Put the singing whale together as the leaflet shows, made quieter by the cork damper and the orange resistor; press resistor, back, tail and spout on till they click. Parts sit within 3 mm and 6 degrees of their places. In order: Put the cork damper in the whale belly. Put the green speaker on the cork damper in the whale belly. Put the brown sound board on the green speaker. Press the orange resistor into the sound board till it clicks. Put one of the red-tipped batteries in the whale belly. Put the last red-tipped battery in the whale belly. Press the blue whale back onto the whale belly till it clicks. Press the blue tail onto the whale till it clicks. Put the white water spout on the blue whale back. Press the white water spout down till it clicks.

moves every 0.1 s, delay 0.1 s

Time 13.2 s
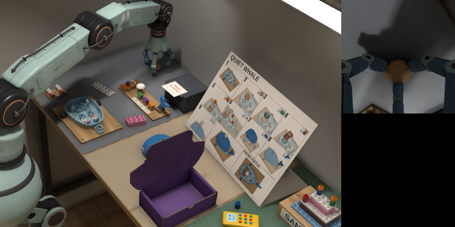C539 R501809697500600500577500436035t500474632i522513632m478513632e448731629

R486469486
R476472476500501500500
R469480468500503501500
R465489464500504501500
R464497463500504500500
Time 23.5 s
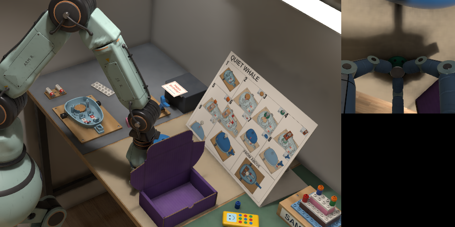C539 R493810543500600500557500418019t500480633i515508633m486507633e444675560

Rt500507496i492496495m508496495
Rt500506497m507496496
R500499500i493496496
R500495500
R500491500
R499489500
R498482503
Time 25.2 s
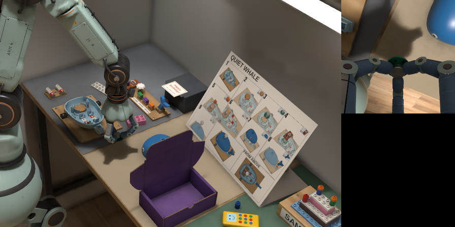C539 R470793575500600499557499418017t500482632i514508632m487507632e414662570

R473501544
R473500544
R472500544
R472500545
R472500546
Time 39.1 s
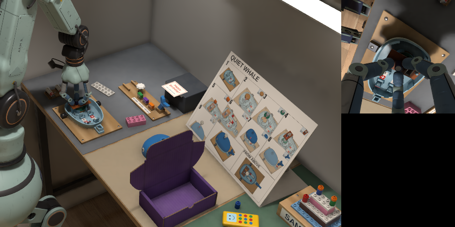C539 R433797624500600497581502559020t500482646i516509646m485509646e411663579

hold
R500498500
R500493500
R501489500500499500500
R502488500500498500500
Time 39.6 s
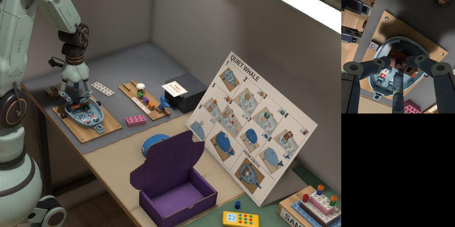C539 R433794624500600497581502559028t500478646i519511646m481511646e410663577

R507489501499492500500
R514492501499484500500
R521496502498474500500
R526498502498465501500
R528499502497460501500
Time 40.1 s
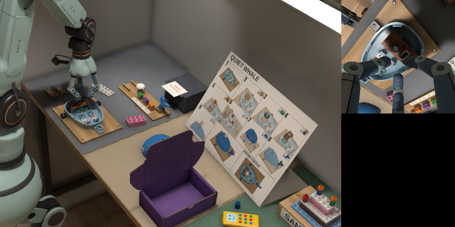C539 R441790625501600495558504581028t500478646i519511646m481511646e410662576

R528500502497459501500
R528500503497458502500
R529500503497457502500
R528500502497458502500
R528500502497458503500
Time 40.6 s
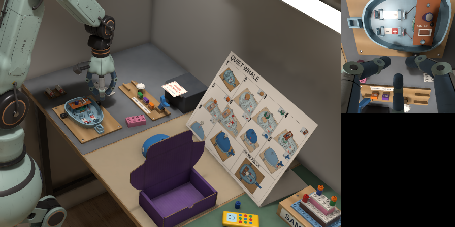C539 R457790626503600491483509598028t500478646i519511646m481511646e416665582

R528500502496458503500
R529500503496458503500
R529500503496458504500
R528500502496458504500
R528500502496458504500
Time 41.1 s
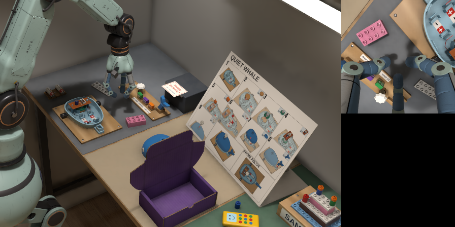C539 R473790628504599486417511554028t500478646i519511646m481511646e423670588

R528499502496458505500
R528500502496458505500
R528500502495459505500
R526501502495460506500
R522504502496463506500
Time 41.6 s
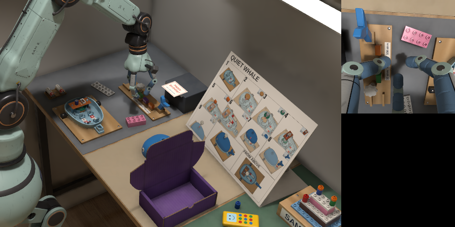C539 R488790629507598482403503478028t500478646i519511646m481511646e431675592

R516507502497470504500
R509509501498480503500
R504508500498489502500
R502504500499496500500
hold
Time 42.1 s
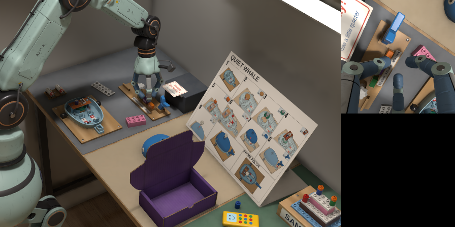C539 R495794630508598480420494441028t500478646i519511646m481511646e436680596

hold
Rt500496500i491495500m509495500
Ri489493501m511493501
Ri489493500m511494500
hold
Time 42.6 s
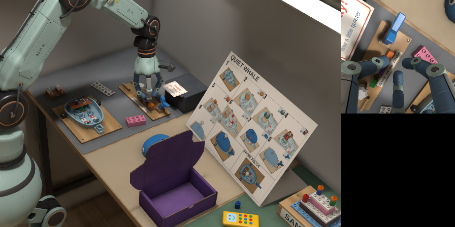C539 R495794630508598480420495441019t500475646i512507647m488507647e436680596

Rm503498499
hold
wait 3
R500506500503501497500
R501513500505501494500
R501515500505502492500
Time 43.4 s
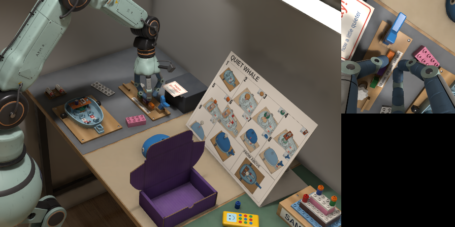C539 R495795630510598482419497441013t500474646i507504646m492504647e436680596

R501515500504502493500
R501514500503501496500
R500512500501500498500
R500508500
R500505500
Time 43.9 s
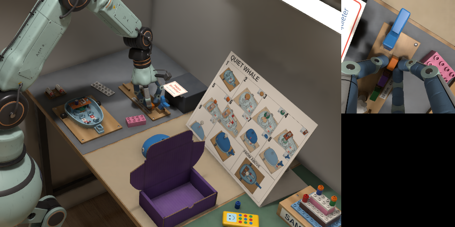C539 R495803631519597488418509443013t500474646i507504646m492504647e436680596

R501503500
R501502501
hold
hold
hold
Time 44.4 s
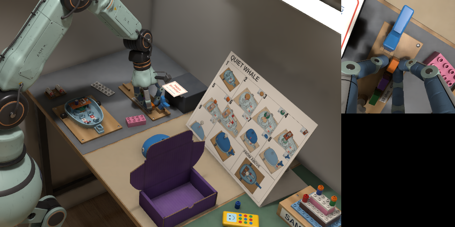C539 R496805631519597488418509443013t500474646i507504646m492504647e437681597

Rt500505500i496498500m504498500
hold
Rt500505500
Rt500501500
Rt500515492i479488484m521488484
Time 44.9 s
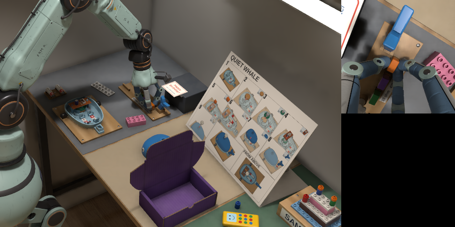C539 R496804631519597488418509443009t500477647i507503648m493504648e437681597

Rt500529482i465480464m536480464
R501499500t500537473i458476446m542476446
R501496500t500535475i459477448m541476448
R501492500t500534476i459477449
R500489500
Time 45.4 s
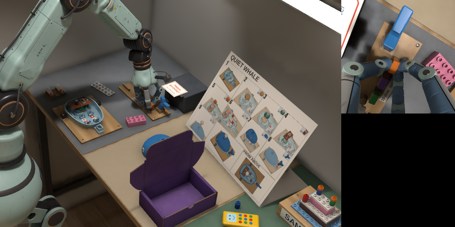C539 R496804631519597488418509443003t500482644i504502646m495503646e437681597

R498486500
R490478500
R479471499500500501500
R464476498499500502500
R453487498498500503500
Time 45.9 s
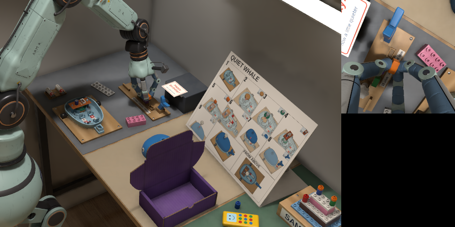C539 R491793631519597488418509443003t500482644i504503646m495503646e430675592

R448495498498500504500
R446499499498500504500
R445501499497500504500
R446501498497501505500
R447501498497501505500
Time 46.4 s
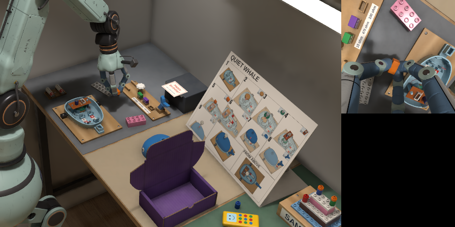C539 R463789629514598484418502442003t500482644i504503646m495503646e418667586

R449501498498500504500
R457501498499500503500
R468500499499500503500
R483500500
hold
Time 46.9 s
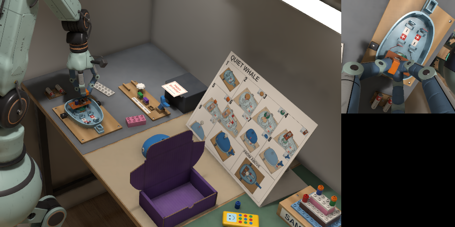C539 R438789626509598480418496443003t500482644i504503646m495503646e411664582

hold
R500501500
R500501500500501500500
R500503499502504500500
R500506499505507501500
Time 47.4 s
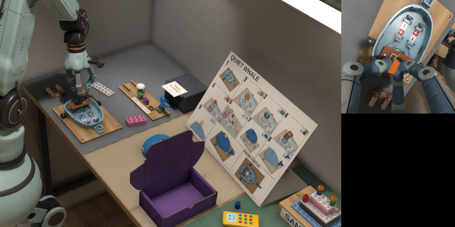C539 R437790626508598480418495443003t500482644i504503646m495503646e411664582

R500509499504505501500
R500511500501502500500
R500509500
R500506500
R500504500
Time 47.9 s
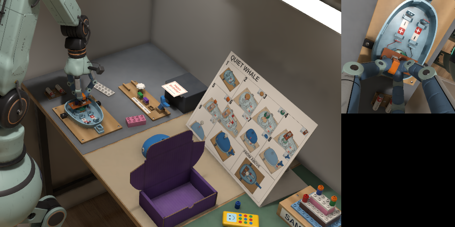C539 R437794626506598484414496449003t500482644i504503646m495503646e412665584

R500505500
R500506500t500533477
R500506500
R500508500m541476449
R500509500
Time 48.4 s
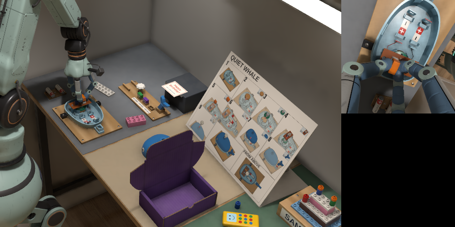C539 R437796626506599484414497449003t500482644i504503646m495503646e413665585

R500510500
R500511500
R500511499
R500513499
R500513499
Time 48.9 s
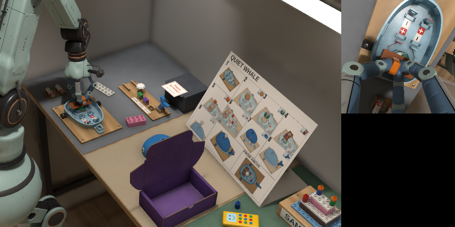C539 R437797626506599484414497449003t500482643i504503646m496503646e413666586

Rm540476450
R500509499
R500506499
R500503499
R500500499
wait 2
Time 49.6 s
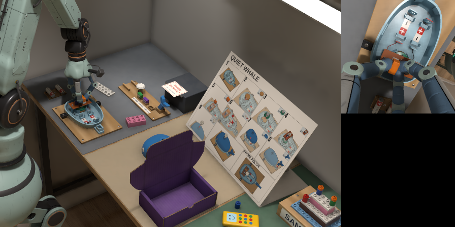C539 R437797626506599484414497449003t500482643i504503646m495503646e413666586

hold
Rt500530480i461477454m539477454
Rt500496500i487492489m513492489
Rt500495500i509505501m491505501
Rt500495500
Rt500499500i510507502m491506502
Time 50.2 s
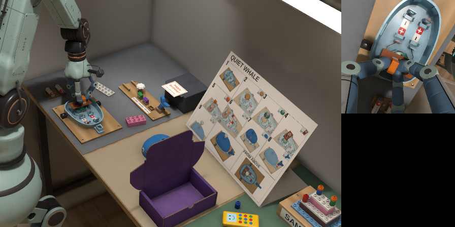C539 R436797626506599484414497449008t500477644i506503645m494504645e413666586

Rt500503499i514509502m487507502
Rt500507499i515510503m488506502
Rt500508498i505504501m497501500
Rt500502501i497498500m504497500
Ri492495499m509495499
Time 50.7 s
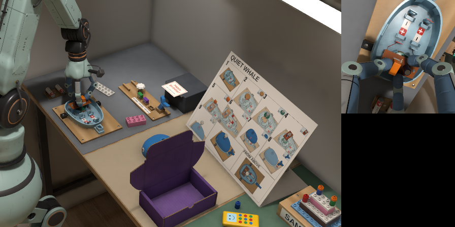C539 R437797626506599484414497449028t500482643i521513648m481511647e413666586

Rt500498502m507496499
Rt500498501m503499499
Rt500497501
R500499500t500496502i507503500m491505500
R500495500t500496502
R500491500t500496502
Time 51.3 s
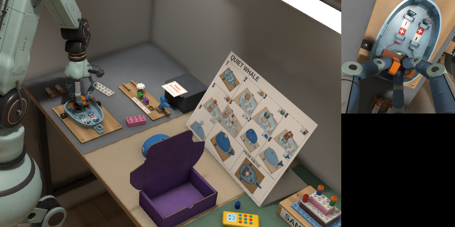C539 R437797626506599484414497449020t500479645i515509647m487508646e413666586

R499488501t500498501
R499486501500502500500t500500501
R496486503501508499500t500501500
R493489506501516498500
R490492509502526497500
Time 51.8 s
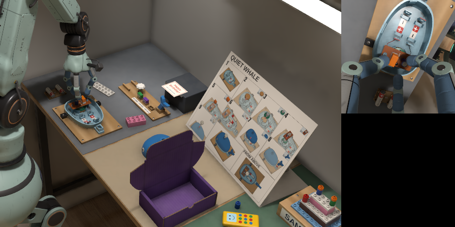C539 R436790627506599484411498454032t500476647i521512647m479512647e411664581

R488495511503534496500
R486498512503539496500
R485499512503541496500
R485500513503542496500
R485500513503542496500
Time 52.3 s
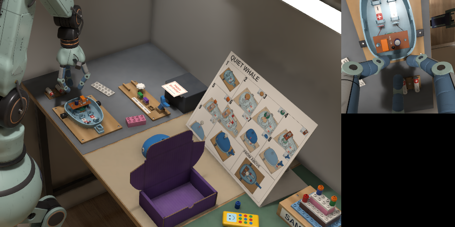C539 R428788633503599487402506516032t500476647i521512647m479512647e409663581

R485500512502542497500
R485500513502542497500
R485500513502542497500
R485500513502543498500
R485501512502543498500
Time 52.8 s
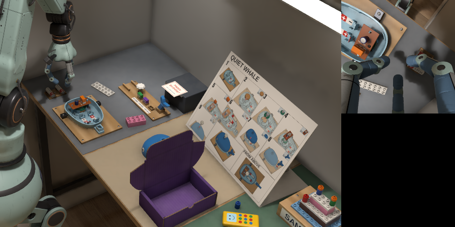C539 R420788640501599489444509582032t500476647i521512647m479512647e409664584

R485503512501542498500
R486504512501542498500
R487506512501543499500
R488508510501542499500
R491510508500541499500
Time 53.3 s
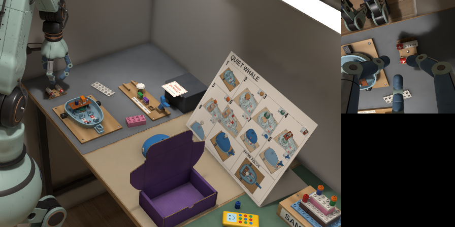C539 R411789646497600493522508597032t500476647i521512647m479512647e408665588

R494511505500539500500
R496510503500535500500
R498509501500526500500
R500507500500515500500
R500504500500507500500
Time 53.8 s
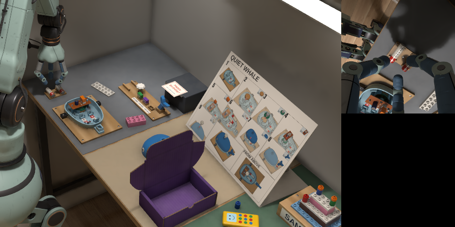C539 R408795649494600495578508562032t500476647i521512647m479512647e409667593

hold
R500500500
hold
R500501500
R500508499
R499515499500499499500
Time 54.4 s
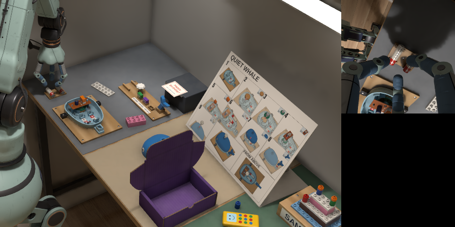C539 R408797649494600496581507558032t500476647i521512647m479512647e409667593

R499518500
R500518500
R500514500
R500509499
R500505499
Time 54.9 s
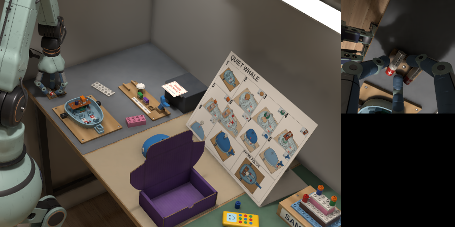C539 R407805648495600496581507558032t500476647i521512647m479512647e410671600

R500503500
hold
R500502500i500501500
hold
Rm501500500
Rt500506499i496499500m504498500
hold
Rt500505500i496498500m504498500
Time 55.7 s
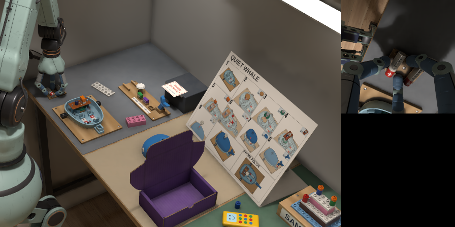C539 R408806648495600496581506558028t500479647i520511646m480511646e410671601

Ri496498500m504498500
Rt500499500i496498500m504498500
Ri496498500m504498500
Ri496497500m504497500
Ri496497500m504497500
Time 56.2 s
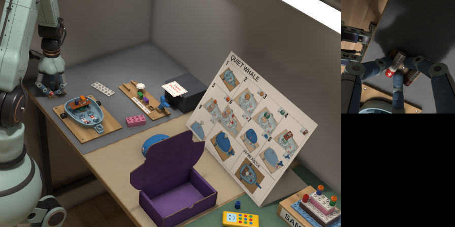C539 R408806648495600496581506558022t500480647i516510647m484509647e410671601

Ri496497500m505497500
Ri495497500m505497500
R499502499500500501500i495496500m505497500
Ri494496499m505496499
Ri494496499m505496499
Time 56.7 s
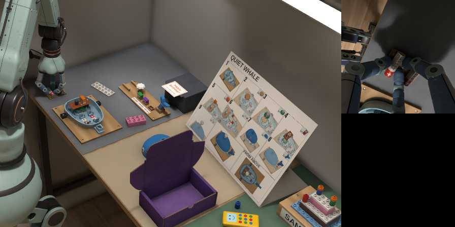C539 R408806649494600497581506558016t500479647i512508648m490507647e410671600

Ri494495499m505496499
Ri495495499m505496500
Ri496495500m500499500
Rt500505498i495495496m506495496
Rt500514494i485489488m515490488
